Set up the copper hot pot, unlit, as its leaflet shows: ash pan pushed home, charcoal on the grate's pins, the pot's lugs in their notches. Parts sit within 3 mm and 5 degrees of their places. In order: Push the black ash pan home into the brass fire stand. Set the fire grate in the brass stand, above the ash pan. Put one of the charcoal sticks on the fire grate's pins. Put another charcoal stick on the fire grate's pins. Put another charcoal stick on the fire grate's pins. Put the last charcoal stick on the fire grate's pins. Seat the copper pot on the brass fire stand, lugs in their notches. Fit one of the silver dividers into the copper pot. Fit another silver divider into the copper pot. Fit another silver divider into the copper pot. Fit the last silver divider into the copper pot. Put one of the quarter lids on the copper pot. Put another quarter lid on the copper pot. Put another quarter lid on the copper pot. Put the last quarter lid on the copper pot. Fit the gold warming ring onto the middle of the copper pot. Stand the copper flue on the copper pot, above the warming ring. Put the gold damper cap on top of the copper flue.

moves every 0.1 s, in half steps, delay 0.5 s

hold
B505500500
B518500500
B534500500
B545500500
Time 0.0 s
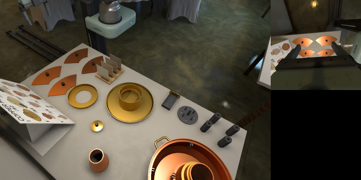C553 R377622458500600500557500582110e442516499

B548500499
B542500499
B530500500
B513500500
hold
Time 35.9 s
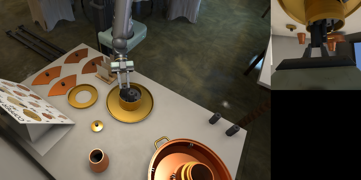C553 R497656369515551415598501518029e497542454

hold
R500502500502500501510
hold
hold
hold
R500490506
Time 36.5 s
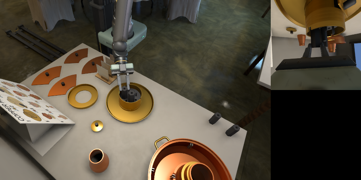C553 R497659369515550415598501518029e498545450

R497472516
R501462517
R512464510500498500500
R539474495
R573484480500496500500
R602494468500496500500
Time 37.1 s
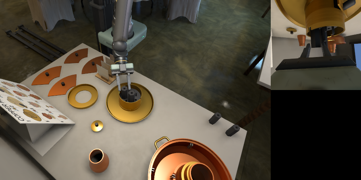C553 R497658369515551415598501518039e498544451

R615500464500496500500
R624502462498494499515
R624504462498494499500
R622506461500494500500
R622508463501494498500
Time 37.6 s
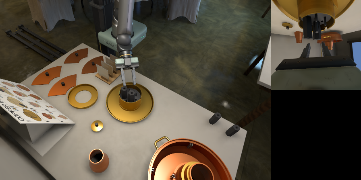C553 R505650369517551416598501520039e499540460

R622510463501494498500
R624512462500494500500
R622512463500494500500
R624512464498494499500
R620512461498494499500
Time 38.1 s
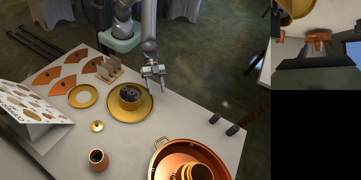C553 R539651359521551416597501525054e515546456

R622516461500494500500
R620516461500494500500
R620518463
R618520460498496499500
R620520461498496499500
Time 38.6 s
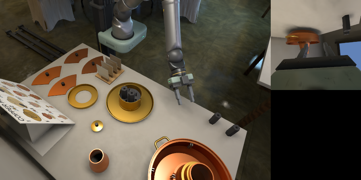C553 R573654348526550418595500530054e535558453

R607520463498496499500
R596520472498496499500
R565516478498498499500
R541512489
R515504492
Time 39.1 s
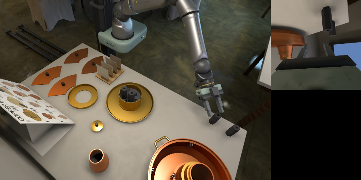C553 R608659337530551419594500535054e557581453

R504502495
R499500498500498500500
hold
hold
hold
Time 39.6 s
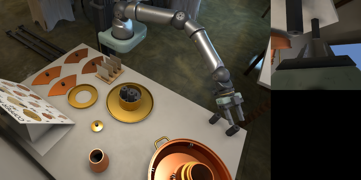C553 R630665331532550420593500537054e570611454

R503516490500504500500
R505532483500506500500
R507540483500504500500
R505530485500502500490
R503520489
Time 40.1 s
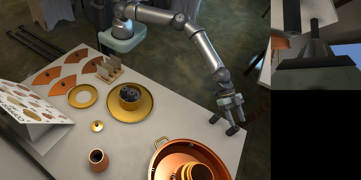C553 R631665330533550420592500538054e569612454

R502508494500500500460
R500502500501500498460
R500502500500500500490
R500502500500500500490
R500498500500500500490
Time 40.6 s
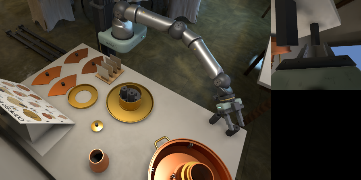C553 R632672327530550419594500535054e568624449

R500478500
R493450502
R472422508500502500500
R449406518500504500500
R422412529500506500500
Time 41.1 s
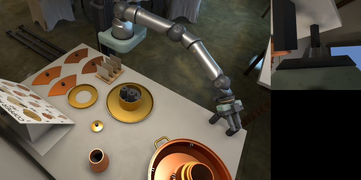C553 R632673326530550419594500535029e567625448

R401432537500506500500
R387448541500506500500
R380460544502506501500
R379470543502506501500
R378476545502506501500
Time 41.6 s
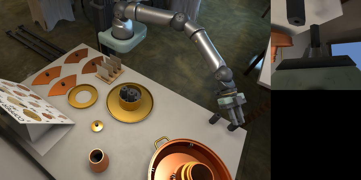C553 R626657328529550418594500534029e569607454

R378480545502506501500
R376484544500506500500
R372490543500506500500
R372492543500506500500
R373496541500506500500
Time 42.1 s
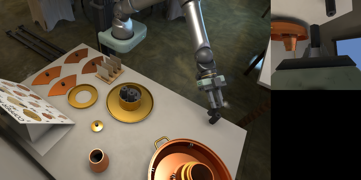C553 R596643340525550417596500529029e552567460

R372498543502506501500
R372500543502506501500
R374502544500506500500
R375504542500506500500
R382504540500506500500
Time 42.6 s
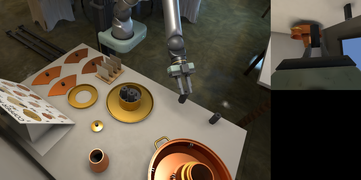C553 R562639353521550416597500524029e527547463

R407506533
R435510522
R466528511500502500500
R489544503
R500542500
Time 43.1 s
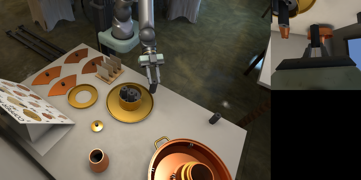C553 R528639366517550415598500520029e506537469

R500528500
hold
R500502500
hold
hold
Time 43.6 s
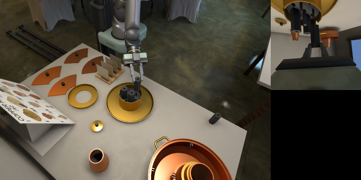C553 R512645371516550415598500518029e502537467

R500508500502500501500
R500518500
R500524500
R500524500
R498526499
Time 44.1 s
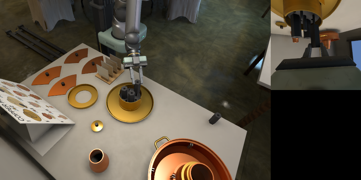C553 R512649371516550415598500518029e503539463

R498530499e502516471
R500526500
R499518502
R501510502
hold
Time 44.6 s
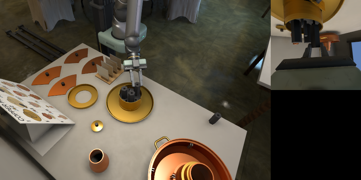C553 R512654371516551415598500518029e505541459

hold
R500502500502498501510
hold
R500502500
hold
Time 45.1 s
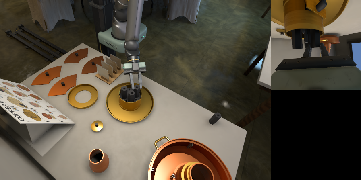C553 R512659371515550415598500518029e506545453

R499490504
R498474514
R501464519502500501500
R507466512504500501500
R527474500510500501500
R557486484516502503500
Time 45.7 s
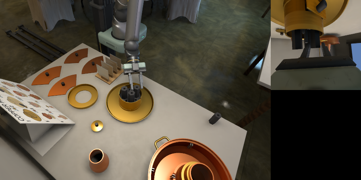C553 R512659371516551415598500519039e506545453

R581496474522502504500
R597502469525500506500
R605506469528498504515
R611510471528494504500
R610510468525486506500
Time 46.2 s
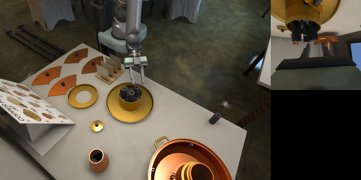C553 R515651374516554418598500519039e503539464

R607512470523478507500
R603514470521472506500
R603514470519466506500
R603516468515464507500
R603516468509462505500
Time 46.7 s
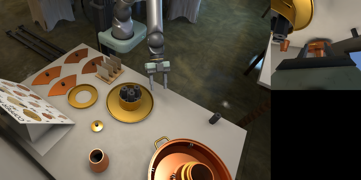C553 R541652366514573433598500520054e518543464

R603516468506460502500
R602518468502460501500
R603520468498462499500
R603522468499462498500
R591524469499468498500
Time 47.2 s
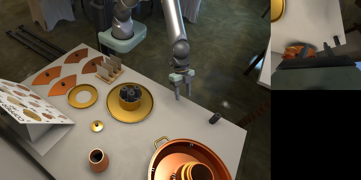C553 R571656357524585454589500546054e526554451

R575522474499476498500
R555516483498484499500
R533512489498490499500
R514508494
R503502497
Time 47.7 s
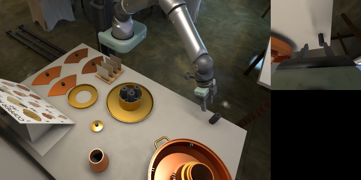C553 R600661348537587468566500575054e532573435

hold
hold
hold
R504516499
R509534497502498501500
